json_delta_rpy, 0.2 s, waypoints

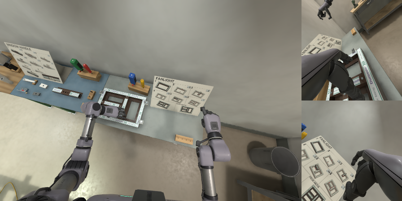R 402 -292 296, 61 -6 -79, 79 14 60, 31, tips 15 14 110, 24 78 111, 5 43 74, -11 40 66, -27 38 60. L 390 276 119, 9 -3 -99, -1 100 -3, 96, tips 15 12 123, 26 -104 125, 5 -105 126, -15 -100 123, -38 -95 106. Base. Camera 216 4 944, 36 3 -93, 8 -100 0

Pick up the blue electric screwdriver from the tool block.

{"right": {"rotation": {"roll": 0.6, "pitch": 0.3, "yaw": 0.4}, "grip": 0.32, "thumb": {"thumb_x": 0.1, "thumb_y": -0.1, "thumb_z": -0.9}, "index": {"index_x": 0.0, "index_y": 0.1, "index_z": 0.0}, "middle": {"middle_x": 0.0, "middle_y": -0.1, "middle_z": 0.0}, "ring": {"ring_x": -0.1, "ring_y": 0.1, "ring_z": -0.6}, "little": {"little_x": -0.4, "little_y": 0.4, "little_z": -1.7}}, "left": {"position": {"x": 0.3, "y": 0.1, "z": 0.0}, "rotation": {"roll": -0.3, "pitch": -0.2, "yaw": 0.4}, "thumb": {"thumb_x": 0.1, "thumb_y": 0.5, "thumb_z": 0.1}, "index": {"index_x": 0.0, "index_y": -2.0, "index_z": -0.3}, "middle": {"middle_x": 0.0, "middle_y": -1.1, "middle_z": -0.3}, "ring": {"ring_x": -0.7, "ring_y": -6.5, "ring_z": -1.6}, "little": {"little_x": -1.5, "little_y": -5.5, "little_z": -2.1}}, "base": {"forward": 0.0, "left": -4.1, "turn_left": -2.2}}
